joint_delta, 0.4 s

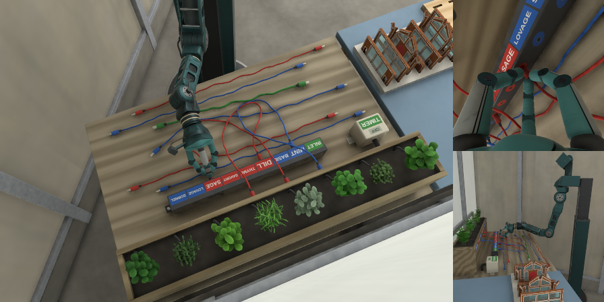R joints 2 7 100 -127 33 -50, 614 76 45, 67 29 -69, -63 -28 -73, 8, tips 0 -17 152, 9 5 152, -9 5 152. Torso joints 586. Base. Camera 938 197 1057, -36 -6 -93, -6 100 -4

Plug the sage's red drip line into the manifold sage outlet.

R508490509521502483492t500500500i487493493m512493492 B500500500
